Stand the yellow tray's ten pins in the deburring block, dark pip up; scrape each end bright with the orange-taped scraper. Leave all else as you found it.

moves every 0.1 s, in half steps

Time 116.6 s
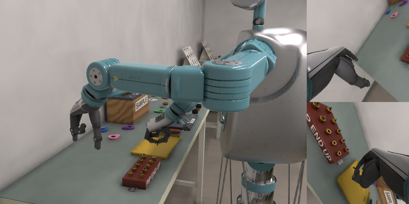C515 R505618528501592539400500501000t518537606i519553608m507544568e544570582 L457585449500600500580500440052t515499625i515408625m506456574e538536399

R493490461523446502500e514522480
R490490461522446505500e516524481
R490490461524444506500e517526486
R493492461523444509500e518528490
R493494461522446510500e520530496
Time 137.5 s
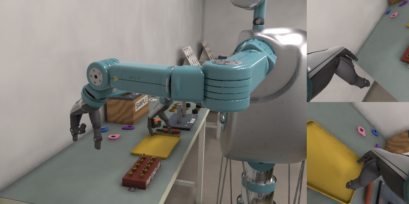C515 R510628586526596489412528538051t515502625i515591625m506543574e582597609 L457585449500600500580500440052t515499625i515408625m506456574e538536399

hold
R504502499
R506500498499500498500
R509500498
R512500495
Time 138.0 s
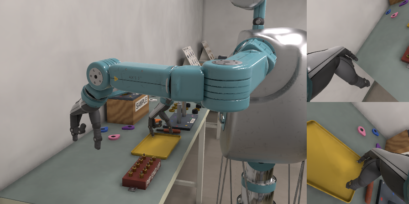C515 R511627585526596489412529537051t515502625i515593625m506543574e583597609 L457585449500600500580500440052t515499625i515408625m506456574e538536399

R516502494i501499500
R518502493
R519502492
R521502490
R519502492
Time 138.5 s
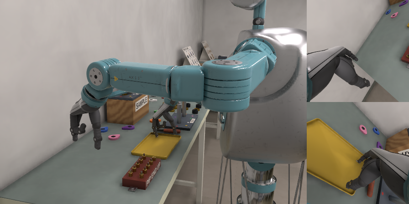C515 R516627583526596489412529537051t515502625i516593625m506543574e586599609 L457585449500600500580500440052t515499625i515408625m506456574e538536399

R513500494i500498501
R507498496
R500496500
R498496501
hold
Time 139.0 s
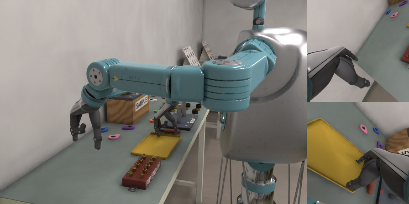C515 R517627583527596488412529537050t515502625i516591626m506543574e587599609 L457585449500600500580500440052t515499625i515408625m506456574e538536399

hold
Ri499501500
Rt500501500i499500500
R497500503496498508500t501504497i500494492
R492500509491494518500t500509490i500491488
R484502521484490527500t501512484i501490484
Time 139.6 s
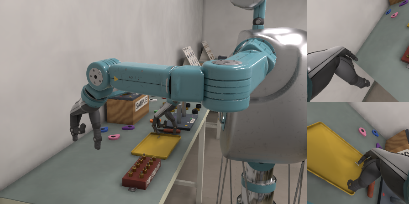C515 R515627584519597485409523533039t515509619i515583617m506543574e590599611 L457585449500600500580500440052t515499625i515408625m506456574e538536399

R473504530479486534500t500509485i501490488
R472506535476482536500t501510490i501490493
R473508530477482535500t501511496i501490498
R481510521482488525500i501490499
R489510512487492516500t501510500i501489500
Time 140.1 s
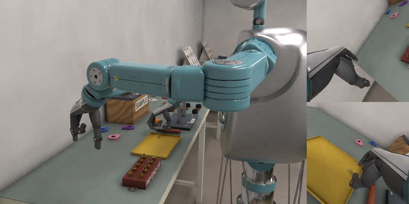C515 R508628590496595468402502518016t517524607i517567608m506543574e603598618 L457585449500600500580500440052t515499625i515408625m506456574e538536399

R497506505494496508500i501495500
Ri501496500
Ri500499500
Rt500498498i501494498m500500499
Rt500498499i500499500m499500500
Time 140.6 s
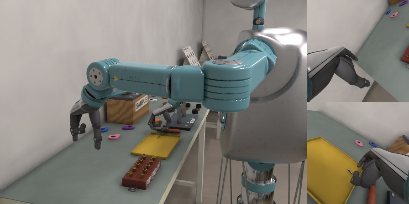C515 R508629591494594467401500517007t517529606i518560607m506543574e605598619 L457585449500600500580500440052t515499625i515408625m506456574e538536399

Rt500502500m499500500
R500502497t501507498i501495498m500500499
R498512488t500503500i499501500m501500500
R497524481t500503499i500497499
R497526481498502501500t500499501i499503501m500500501
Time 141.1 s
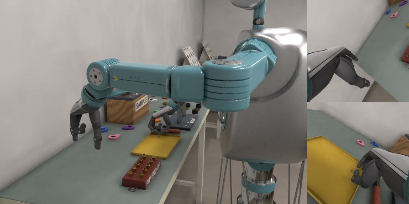C515 R508632588494594466402500517002t518534605i518559607m507543574e604599617 L457585449500600500580500440052t515499625i515408625m506456574e538536399

R498524486
R499522493t500499501
R500518497
R500512500
R500508500
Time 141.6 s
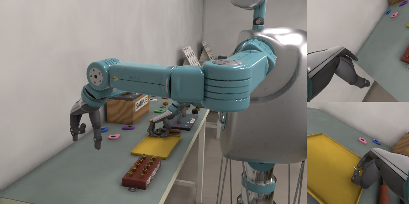C515 R507636587493594466402500518004t518533606i518561607m506543574e605600615 L457585449500600500580500440052t515499625i515408625m506456574e538536399

hold
hold
hold
Rt500502501i500499501
Rt500505501i501496501
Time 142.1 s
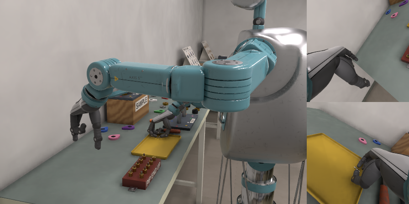C515 R507636587493594466402500518004t518533606i518561608m506543574e605600615 L457585449500600500580500440052t515499625i515408625m506456574e538536399

hold
Ri501495500
Ri500495500
Ri500495500
Rt500497500
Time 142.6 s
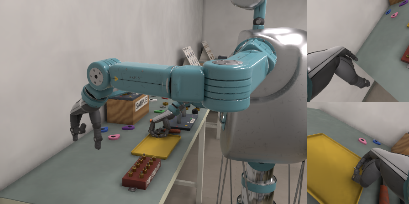C515 R507636587493594466402499518000t518537607i519554608m506543574e605600615 L457585449500600500580500440052t515499625i515408625m506456574e538536399

Rt500500499i501497499m500500499
Rt500502498i501497498m500500497
Ri500497498
Rm500500497
Rm500500497
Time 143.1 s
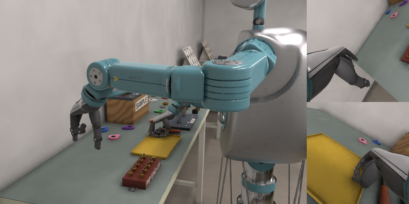C515 R507636587493594466402499518000t518537605i519553607m506543571e605600614 L457585449500600500580500440052t515499625i515408625m506456574e538536399

Rm500500497
Rm500500497
R503498500m500500497
R503488500t500502500
R500478500t500501500i500499500m500501499
R498474501
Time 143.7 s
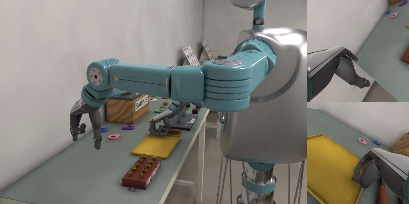C515 R508634587494594466402500518000t518536606i519553607m506544566e605600615 L457585449500600500580500440052t515499625i515408625m506456574e538536399

R500482500t500502499i500498499m500500501
hold
hold
Rm500500501
R499500498
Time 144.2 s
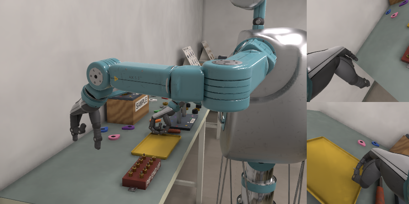C515 R507632587494594466402500518000t518536606i519553608m506544567e605600615 L457585449500600500580500440052t515499625i515408625m506456574e538536399

R497492497504494499500
R499482493512486498500
R498476486519474497500
R498476479526462499500
R495476470530454501500
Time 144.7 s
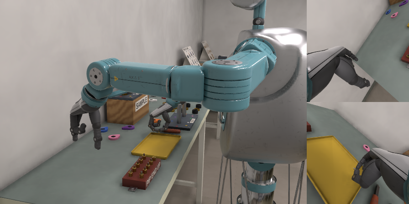C515 R507627583500598481400500496000t518536606i519553608m506544568e599597619 L457585449500600500580500440052t515499625i515408625m506456574e538536399

R496476461531450503500
R497476453532448507500
R496478446532448510500
R496480440532448513500
R497480437529448515500
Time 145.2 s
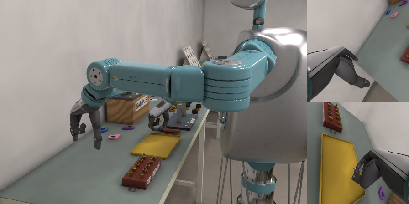C515 R506622571494599510413500451000t518536606i519553608m506544568e587593620 L457585449500600500580500440052t515499625i515408625m506456574e538536399

R496482433528448518500
R496482430525450521500
R498484426522450523500
R498486426521448524500
R498488426519448529500
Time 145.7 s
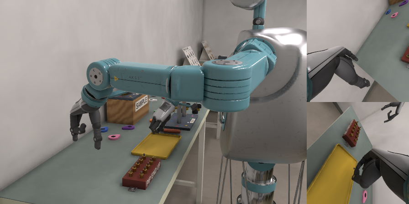C515 R504617552466591523445500416000t518536606i519553608m506544568e577591615 L457585449500600500580500440052t515499625i515408625m506456574e538536399

R498492426516448528500
R499494425513448531500
R498494426509450532500
R499498430506450532500
R498500433504448533500
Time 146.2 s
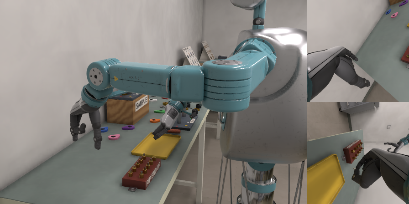C515 R502615532434574508489500401000t518536606i519553608m506544568e572590613 L457585449500600500580500440052t515499625i515408625m506456574e538536399

R498502439500448534500
R498506442497448534500
R500510448494448534500
R498510452490448532500
R499512459489448530500
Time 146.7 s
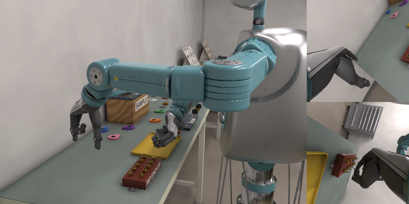C515 R502616516419550469536500407000t518537606i519553608m506544568e565583616 L457585449500600500580500440052t515499625i515408625m506456574e538536399

R498514467486452530500
R496518480487462524500
R495518488490470516500e432416469
R499516493494480508500e460454471
R502514496495488504500
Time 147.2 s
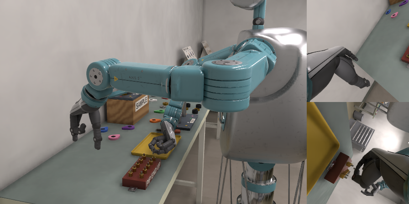C515 R501620511425533443560500420000t518537606i519553608m506544568e547562612 L457585449500600500580500440052t515499625i515408625m506456574e538536399

R502508496
R502504499
R502500499
hold
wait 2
R502506499
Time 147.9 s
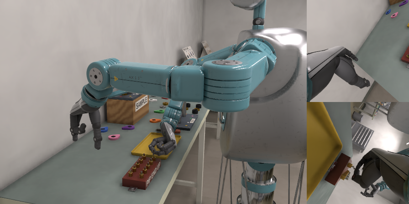C515 R501621510425533442561500421000t518537606i519553608m506544568e546562611 L457585449500600500580500440052t515499625i515408625m506456574e538536399

R502512499
R502512499
R502508499
R502508499
R500508500
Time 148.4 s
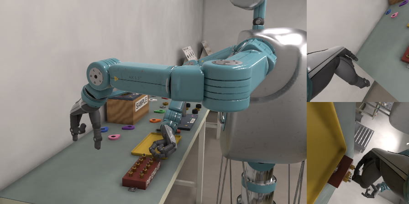C515 R502623510425533442561500421000t518537606i519553608m506544568e547563610 L457585449500600500580500440052t515499625i515408625m506456574e538536399

R501508502
R500506500
R500504500
hold
hold
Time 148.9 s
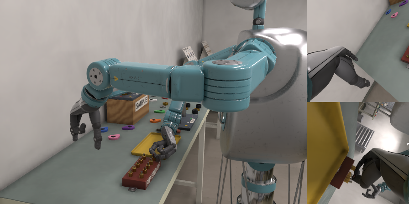C515 R502624510425533442561500421000t518536606i519553608m506544568e547564609 L457585449500600500580500440052t515499625i515408625m506456574e538536399

R500502500500502500500t500501500i500499500
R500502500500504500500t501500500i500499500
Rt500499500i500501500
R498500501502504499500t500498500i500502500
R500486503502504499500t500497501i500503500
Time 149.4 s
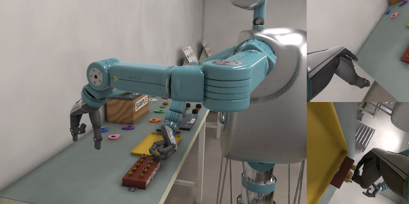C515 R502624510424533445559500419000t518535606i519554608m506544568e548565610 L457585449500600500580500440052t515499625i515408625m506456574e538536399

R501468504502506496500t500496501i499504500
R503454510504518492500t500497500i499507500m500500502
R507450515505530490500t500499500m500499503
R509450532508538488500m500499504e614618524
R507452554508548485500e616608501
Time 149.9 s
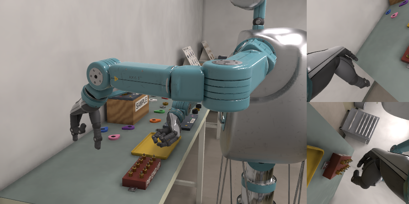C515 R503612516417543465539500408004t518533607i518561608m506543571e563580617 L457585449500600500580500440052t515499625i515408625m506456574e538536399

R503456568507558481500m500500502
R505466571506560479500m500501502
R505476564503558479500
R504484549500554482500
R503490534498544486500m500500501
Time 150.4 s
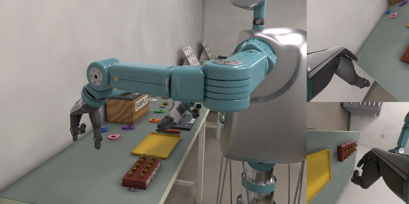C515 R505606534419559508490500400005t518533607i518561608m506544574e582596611 L457585449500600500580500440052t515499625i515408625m506456574e538536399

R503494519498530491500
R501498507498518494500
hold
hold
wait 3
R500500497
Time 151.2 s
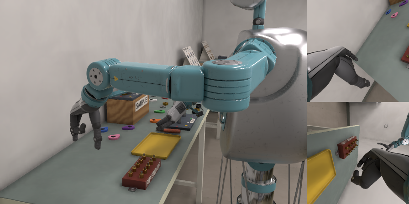C515 R505605536423562516479500402005t518533607i518561608m507543574e584599607 L457585449500600500580500440052t515499625i515408625m506456574e538536399

hold
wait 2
Rt500500501i500501502
Rt500494508i499509510m499500508
Rt501482516i498524517m498512533
Rt501467517i501534515m498541548
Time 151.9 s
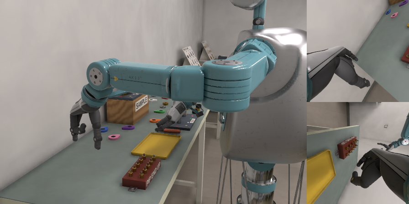C515 R505605536423562516479500402016t518526615i517572619m506543586e584599606 L457585449500600500580500440052t515499625i515408625m506456574e538536399

Rt501465510i504533506m498555540
Rt498473501m499547519
Rt497486497i503509498m500529503
Rt497494498m500514500
hold
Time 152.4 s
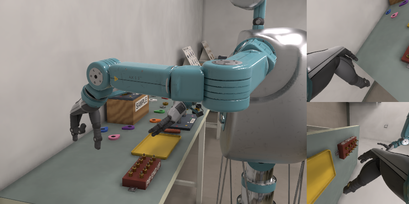C515 R505605536423562516479500402096t516489623i521606624m504604626e584599606 L457585449500600500580500440052t515499625i515408625m506456574e538536399

Rt499503501i500499501m500499500
R500500503500506497500t499511501i500494501m500492499
R500500506500514494500t500516501i500489501m500489499
R499500508498528491500i500486501m500488500
R500500513497540490500t500511500i500488500m500487500
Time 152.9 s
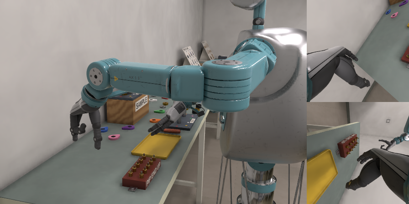C515 R505606537427565524469500405077t515503624i521595626m504595625e584601602 L457585449500600500580500440052t515499625i515408625m506456574e538536399

R500500521494548487500t500512500i500489500m500487500
R499502527493554485500t500514500i500489500m500488500
R499502533490556485500t500512500i500488500m500488500
R500502537488556486500t500510500i500489500m500488500
R499502543487556488500t500509500i500488500m500488500
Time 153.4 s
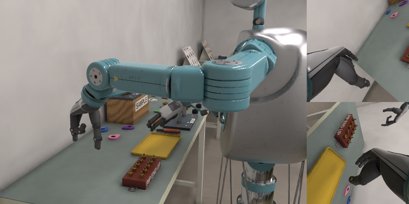C515 R506607546454576547429500430042t515519625i521577626m504576625e586604586 L457585449500600500580500440052t515499625i515408625m506456574e538536399

R500502547487558490500t500503500i500497500m500499500
R500504550485558492500t500498500i500499500m500499500e487496482
R500506552485556492500t500502500i500496500m500497500e479492500
R499506558485556494500t501510498i500491498m500495499e475492511
R501506557483556496500t500501500i500498500m500499500e482494510
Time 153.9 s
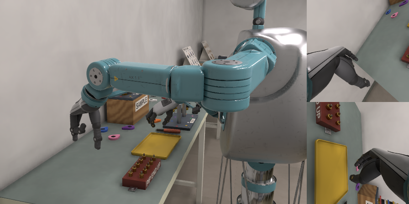C515 R508608560487585551403500475028t515525624i521568625m504569625e583603582 L457585449500600500580500440052t515499625i515408625m506456574e538536399

R501506560483556499500t500502500i500499500m500499500e482492516
R501506560482556500500t500510497i500493498m500496499e489494509
R501508562481556503500t500499500i501500500m500501500
R501508562483556504500t500498501i500502501m500500501e499500498
R502510561484556506500m500501501e493498514
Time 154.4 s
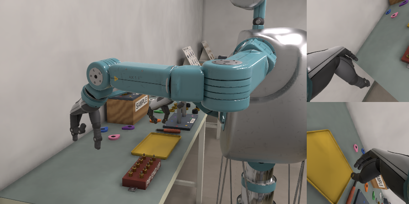C515 R509611575510593536404500527023t516529624i521566625m504568625e581602584 L457585449500600500580500440052t515499625i515408625m506456574e538536399

R501510562485556507500e493496514
R502510561484556509500e498500501
R502512558485556510500e502502493
R503514556486556512500e502500499
R501514554488556513500e500498503
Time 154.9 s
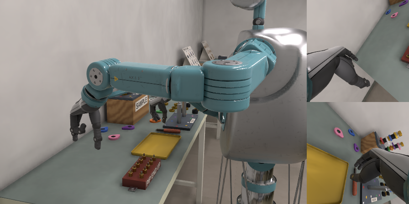C515 R509614590515598514430500571026t515526625i521568626m504568625e580602585 L457585449500600500580500440052t515499625i515408625m506456574e538536399

R503514553492556515500e499498508
R503516550493556516500e498500504
R502516546493556516500e498500504
R502518540494556518500e497498503
R501518536497556518500e497498505
